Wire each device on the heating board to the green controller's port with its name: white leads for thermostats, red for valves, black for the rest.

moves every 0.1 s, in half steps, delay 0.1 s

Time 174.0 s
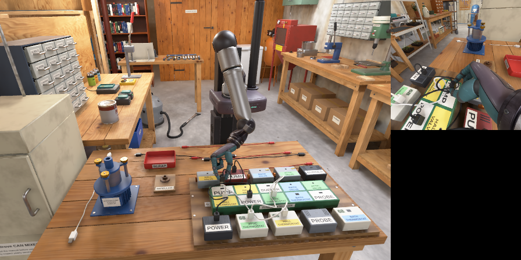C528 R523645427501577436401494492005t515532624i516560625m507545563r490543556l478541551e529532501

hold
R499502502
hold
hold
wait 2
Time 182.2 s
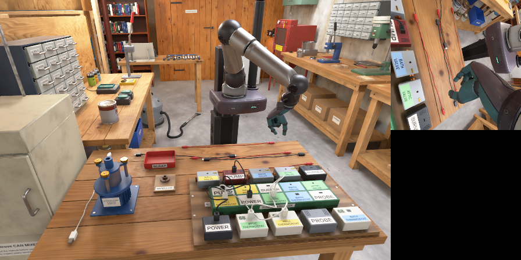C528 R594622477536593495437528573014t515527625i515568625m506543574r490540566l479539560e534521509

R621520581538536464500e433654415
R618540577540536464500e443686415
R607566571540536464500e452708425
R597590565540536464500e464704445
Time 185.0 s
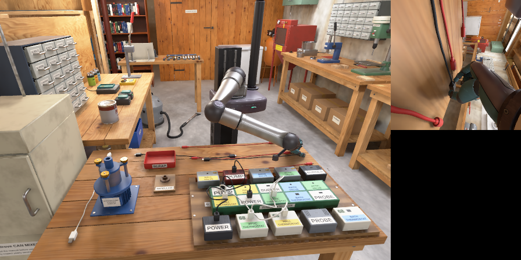C528 R633667502575565510486500599014t515527625i515568625m506543574r490540566l479539560e520601489

R499498502
hold
Rt500506500i500496500
hold
Ri500496500
Rt500506499i500495500
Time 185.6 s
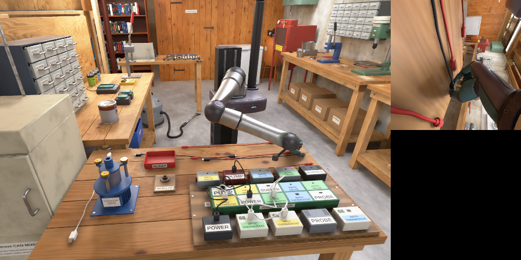C528 R633667502575565510486501599009t515531625i515565625m506543574r490540566l479539560e520601489

hold
Rt500502499i500499499
Rt500506498i501494498m500500499r500500499l500500499
Rt501511496i502489496m500500497r500500497l500500497
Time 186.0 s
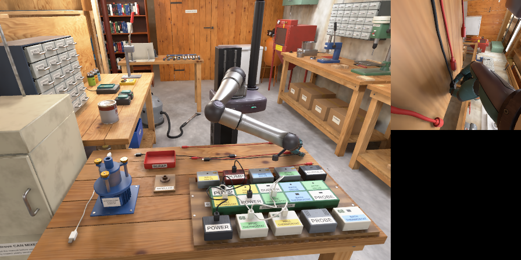C528 R633667502575565510486501599005t515533625i515563626m506543574r490540566l479539560e520601489

Rt501514496i502486496l501500497
Rm500500497r500500497
Rm500500497r500500497l501501497
Rm500500497
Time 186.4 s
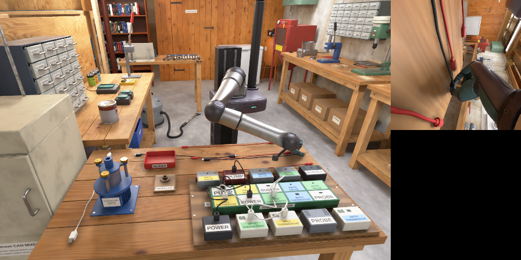C528 R633667502575565510486501599003t515534624i515562625m506544571r491540563l479539557e520601489

R499498502m500500497r500500497
R499496502m500500497r500500497l500500498
R500484500500498500500
R498468499497498501500m500500497r499501498l500500498
R497448490491492507500
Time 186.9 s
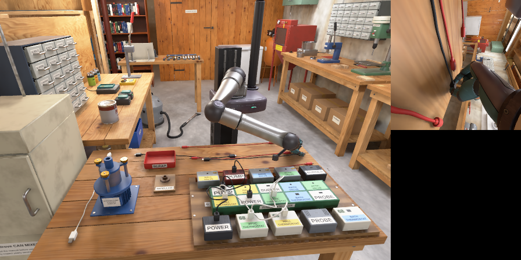C528 R633666502575565510486501599004t515534624i515562625m507544567r491540559l479540553e520601489

R496432479481482516500m500500497r499501499l500501499
R495418464471472525500
R495412448464466531500m500501498r500501499l500501499
R491414436458462535500
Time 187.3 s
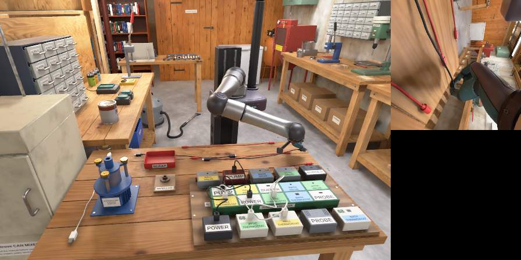C528 R633657499569572510477508597004t515534624i515562625m507544564r490541557l479540552e524589485

R489420425457460537500
R488432416455458538500r500501499l500501499
R485448408455458538500
R484464401455460538500
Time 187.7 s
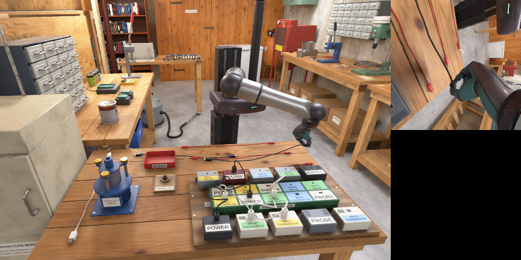C528 R630644486550586504452523585004t515534624i515562625m507545563r490542556l478541551e538568483

R482478398455460538500
R481488396455460538500
R481496398455460538500
R479498397457460539500
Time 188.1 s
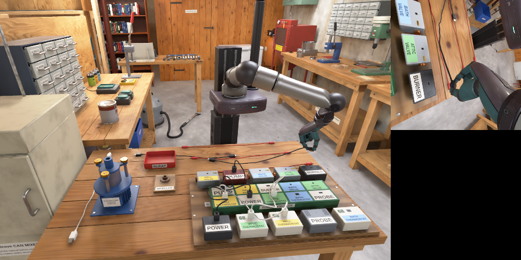C528 R627639469531595490428530563004t515534624i515562625m507545563r490542556l478542551e553557484

R479500397455460538500
R477502396455458538500
R477502396455458538500
R477502396455458538500
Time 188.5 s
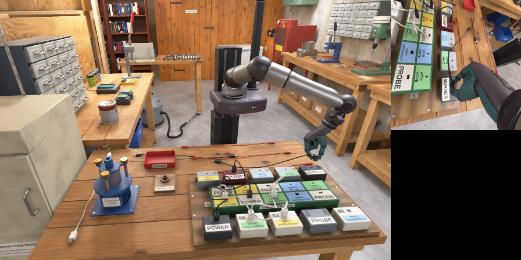C528 R623639450514595471410525537004t515534624i515562625m507545563r490542556l478542551e565554486

R477504396455458538500
R477508402455460536500
R478512409461464534500
R480520425467470528500
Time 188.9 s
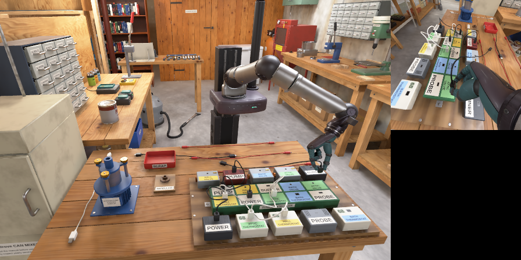C528 R619639431504586449401509509004t515534624i515562625m507545563r490542556l478542551e573554488

R485534447475478520500
R487544467484486513500
R493544486
R495534496
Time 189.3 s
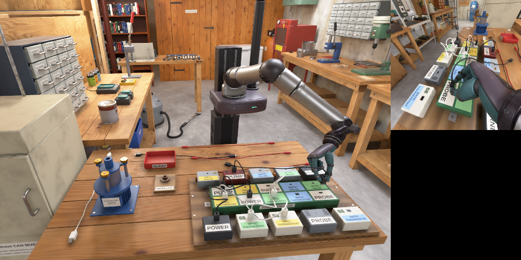C528 R617643420501577437400496494004t515534624i515562625m507545563r490542556l478542551e578558488

hold
R496508500
hold
hold
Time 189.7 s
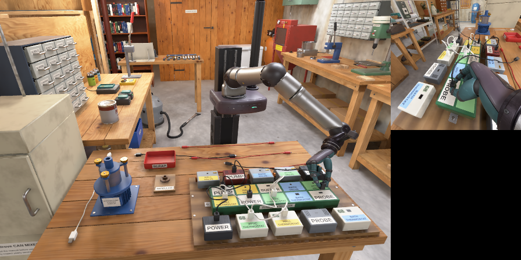C528 R617647419501577436400495493004t515534624i515562625m507545563r490542556l478542551e579561487

hold
hold
hold
R499502502498506499500
R501504503498510499500
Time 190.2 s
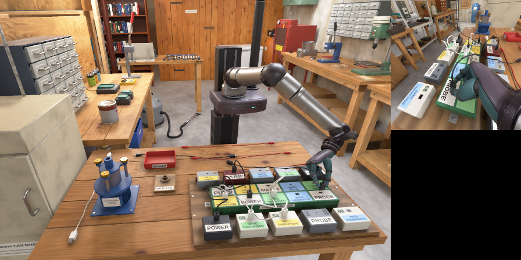C528 R617648419500577436400495493004t515534624i515562625m507545563r490542556l478542551e579561487

R502508501498510499500
R502510501
R499514502
R497516503
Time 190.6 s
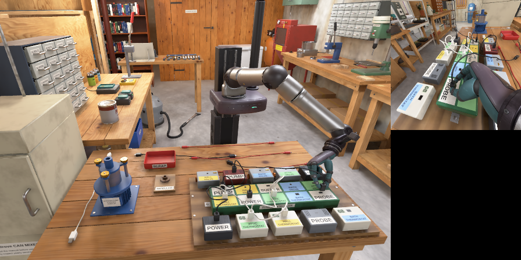C528 R617649419498576435400495498004t515534624i515562625m507545563r490542556l478542551e581563487

hold
R497506501
hold
hold
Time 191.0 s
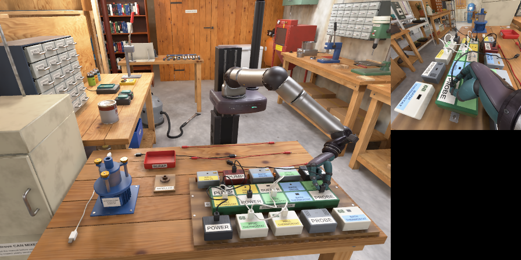C528 R617651419497576435400495498004t516534624i515562625m507545563r490542556l478542551e581565487

hold
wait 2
Rt502522491i504478491m500500501r500501501l501500501
R499504502t504533484i507467484
R499508502t504534483i507466482r500501500
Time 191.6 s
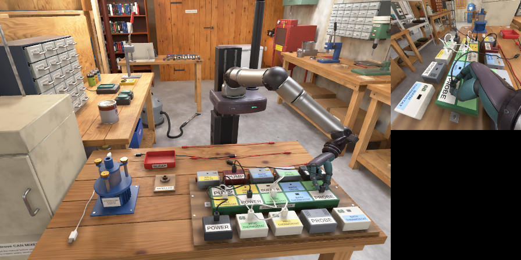C528 R617651419497576435400495498004t516535624i515562625m507545563r490542556l478542551e581565487

R499510502t503534483
R499514504i507465482m500500499
R500516504l500500499
hold
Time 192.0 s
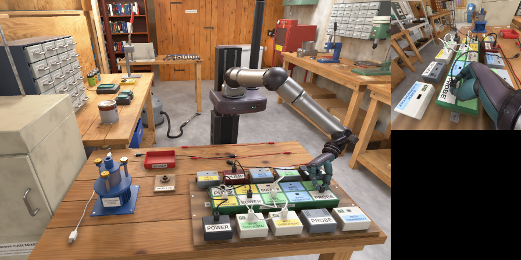C528 R617651419497576435400495498002t516536624i516562625m507545563r490543556l479542551e582565487

hold
R499512502
hold
hold
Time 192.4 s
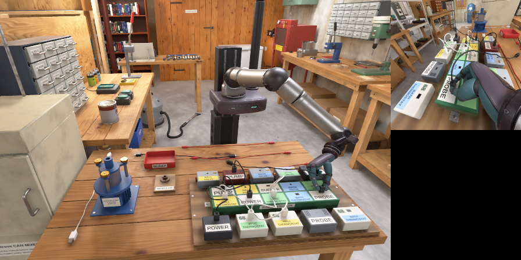C528 R617652419497575434400495498002t517536624i516562625m507545562r490543556l478542551e582566487

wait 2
R501514503501500503500
R503518503502500505500
R503522503502508505500
R504522501501518503500
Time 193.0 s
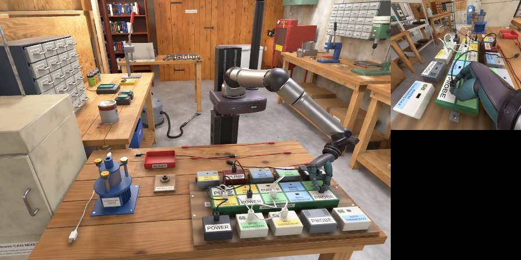C528 R617652419495575434400493499002t517536624i516562625m507545562r490543556l478542551e583567487

R504518501502522501500
R503518503503518499500
R499518502503498499500t503532484
R497520503503476499500t504533483
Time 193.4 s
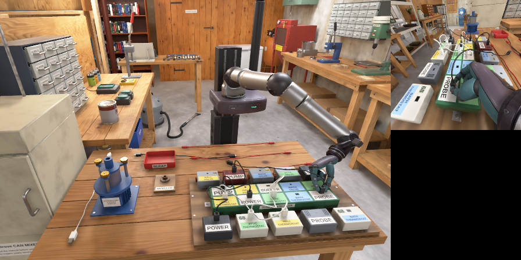C528 R618653419488575435401492509002t516537623i516563625m507545562r490543556l478542551e587571488

R494520504503460499500
R493518501503458499500
R497510501503480499500
R500500500503504499500
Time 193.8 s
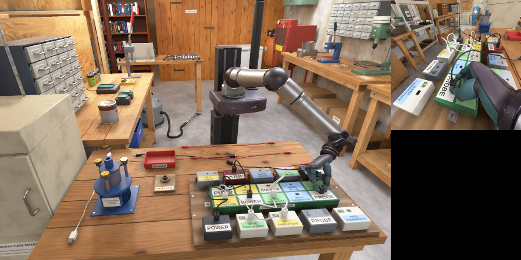C528 R617653420500575434401491490002t519537623i516563625m507545562r490543556l478542551e582566487

R502496501503516499500
R502492501503516499500
hold
hold
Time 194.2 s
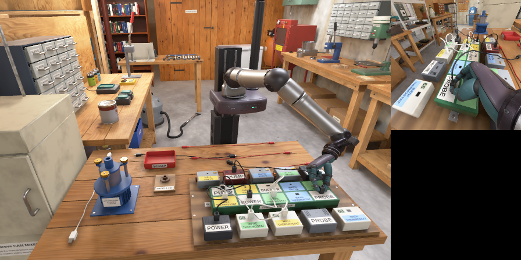C528 R618653419496576435400492497002t517537623i515563625m507545562r490543556l478542551e583566487

hold
Rt503526489i505472488
Rt501509497i502490497
Rt500499500i500501500
Rt500497500i500503500
Rt500495500i500504500
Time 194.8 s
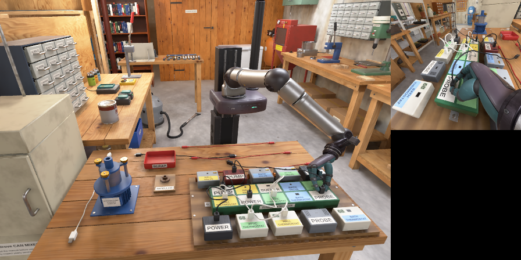C528 R618652419496576435400492497004t516535624i515565626m507545562r490543556l478542551e583566487

Rt500491500i500504499m500499505r500498503l500498504
Rt499493500m500499506r500499503l500499503
Rt499495501i500499500m500500506r500498506l501498506
Rm499500506r500499503l500499503
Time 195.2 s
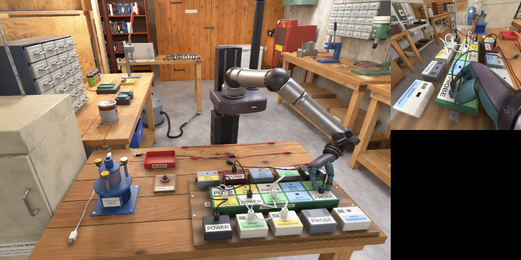C528 R618652419496576435400492497014t516527624i515569625m507544567r490542559l478540554e583566488

Rm499500506
R497496503m500500502r500500502l500500502
R499482514m500500502
R498464527m500500502
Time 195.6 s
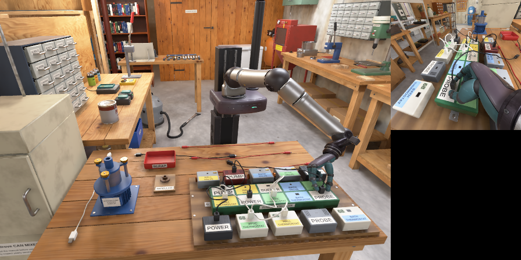C528 R618652420496576435400492497014t515526625i515568626m506544572r490541562l478539557e583566488

R487444544507496503500m500500502r500500502l501500502
R470432559518492509500
R442440569534486518500r500500502e435422506
R414456575547480523500r500499501
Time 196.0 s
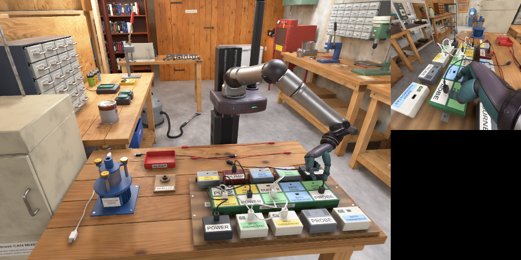C528 R615643427495579439401489494014t515526625i515567626m506543574r490541565l479539559e580558489

R396474577556476527500r500499501
R387486578558474527500
R387492578559474530500
R387496578559474530500
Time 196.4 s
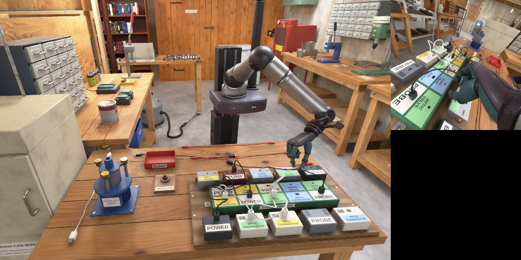C528 R598639441489593466405479475014t515526625i515567626m506543574r490540566l479539559e565545490

R388498576559474530500
R388500576560474528500
R388500576558474527500
R390500577558474527500e439476519
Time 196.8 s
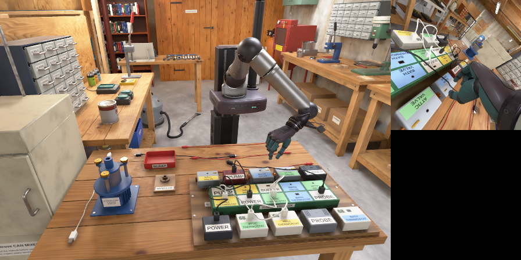C528 R579639455475597496415476453014t515526625i515567626m506543574r490540566l479539559e553537494

R390502577557474529500
R390506577559474530500
R390514577559472530500
R394524576557474529500
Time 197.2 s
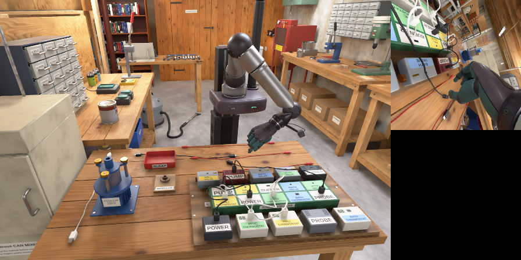C528 R559640469458588523428483433014t515526625i515567626m506543574r490540566l479539559e544533497

R408540569554476526500
R426554556547478523500
R450566538536484519500
R470568522523488511500e502564462
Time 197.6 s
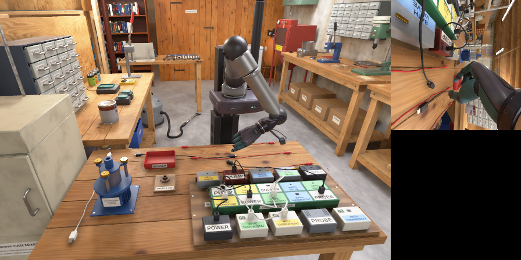C528 R544646481441570541440496420014t515526625i515567626m506543574r490540566l479539559e539536496

R485558511512494507500
R493542506
R497524503
hold
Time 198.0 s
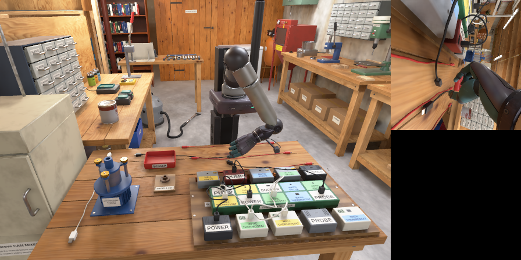C528 R541655483437564544443500418014t515526625i515567626m506543574r490540566l479539559e540545490

hold
R500500500
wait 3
R499518502492500499500
R497536501488502497500
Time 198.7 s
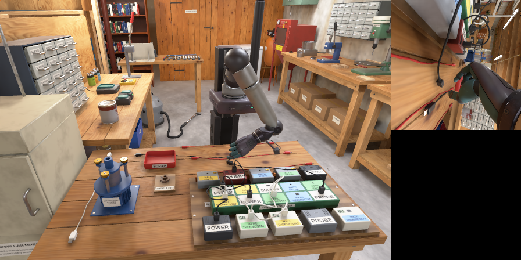C528 R541656483437564544443500418014t515526625i515567626m506543574r490540566l479539559e540546490

R499550504488502497500
R499548502
R499538502
R497526501
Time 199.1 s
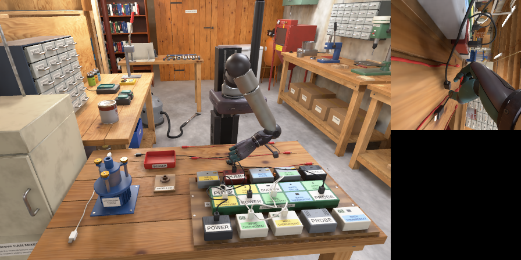C528 R541662483438567541442496418014t515526625i515567626m506543574r490540566l479539559e542552487

R499514502
hold
hold
hold
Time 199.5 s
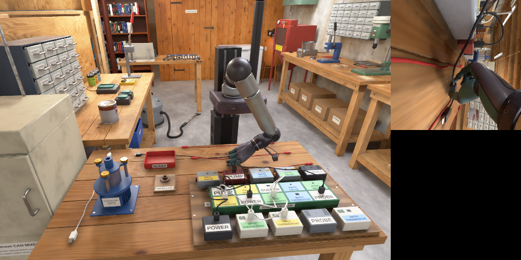C528 R541667483438567540442496418014t515526625i515567626m506543574r490540566l479539559e543555486

Rt500506500i500495500
hold
Rt500506500i500494500
Rt499505500i500494500
Rt500505500i501494500
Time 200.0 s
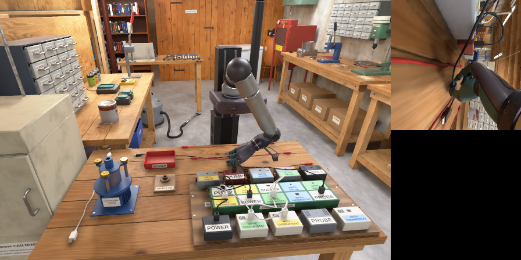C528 R541667483438567540442496418006t515532625i516563626m506543574r490540566l479539559e543555486

Rt500505500i501494500
Rt501504498i501495498
Rt501509496i501490496m500500498r500500498l500500498
Rt502515494i502486494m500500497r500500497
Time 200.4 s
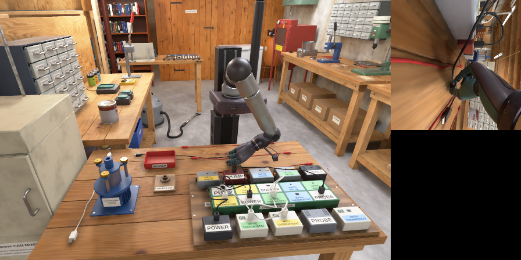C528 R541667483438567540442496418003t515534625i516559626m506543574r490540566l479539559e543555486

Rm500500497l501500497
Rm500500497r500500497
Rm500500497r500500497l501500498
Rm500500497l500500498
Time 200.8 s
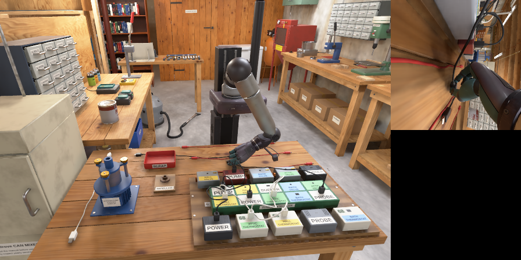C528 R541667483438567540442496418001t515534624i516558625m506544571r491540563l479539557e543555486

R499496502m500500497r500500497l500500498
R499492502
R499476502m500500497r500500497l500501498
R501458496500498496500
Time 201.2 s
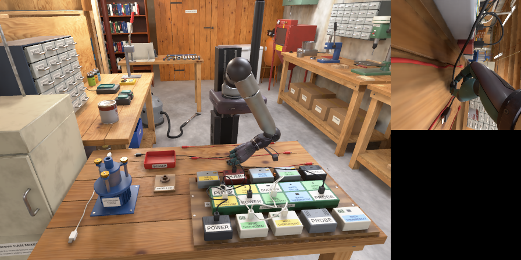C528 R541666483438567540442496418002t515534624i516558625m507544567r491540560l479539554e543555486

R509430482496492483500e465424538
R520408467491486468500m500500497r499501499l500501498e444392564
R535392445487482456500e432378585
R547392426486480449500e429384597
